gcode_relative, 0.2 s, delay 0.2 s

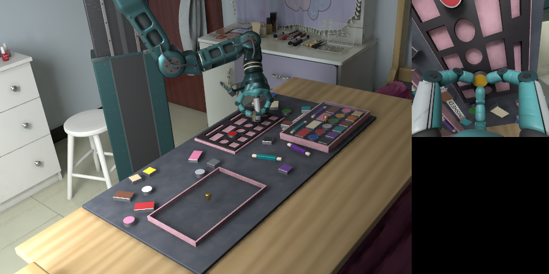R 149 376 30, 0 0 -100, -98 19 0, 24, tips 0 -21 136, 18 10 136, -17 10 136. Base. Camera 1492 -46 730, -87 16 -47, 23 97 -10

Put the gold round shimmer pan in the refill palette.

G91 G1 X0.0 Y0.0 Z-3.7 A0.0 B0.0 C0.0 S9.3
